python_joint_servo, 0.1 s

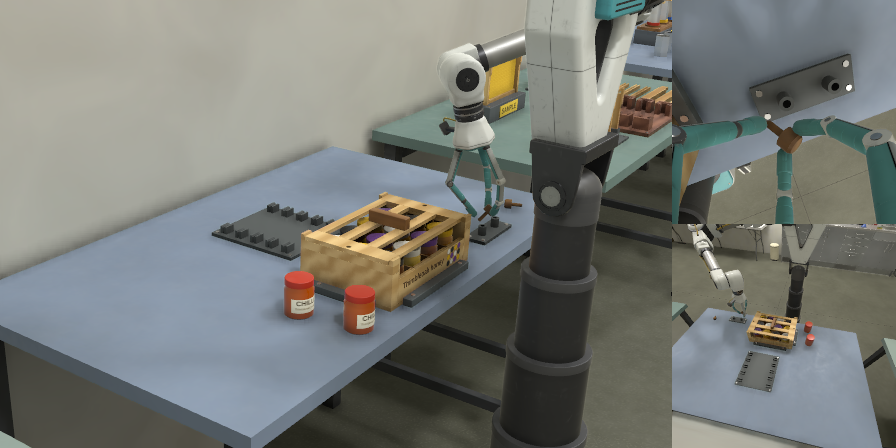R joints 55 69 -85 111 -112 84 1, 313 -342 75, -18 -17 -97, -69 -68 24, 27, tips 0 -25 199, 14 8 200, -16 10 201. Torso joints 482. Base. Camera -561 1389 800, 55 -75 -37, -80 -60 3
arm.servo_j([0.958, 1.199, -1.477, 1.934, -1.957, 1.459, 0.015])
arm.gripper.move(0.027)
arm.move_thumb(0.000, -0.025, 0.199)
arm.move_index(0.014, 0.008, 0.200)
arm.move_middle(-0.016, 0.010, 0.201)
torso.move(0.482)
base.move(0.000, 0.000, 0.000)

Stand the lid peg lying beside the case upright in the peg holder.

arm.servo_j([1.001, 0.996, -1.534, 1.710, -1.959, 1.746, 0.007])
arm.gripper.move(0.012)
arm.move_thumb(0.000, -0.026, 0.199)
arm.move_index(0.004, 0.007, 0.197)
arm.move_middle(-0.005, 0.008, 0.198)
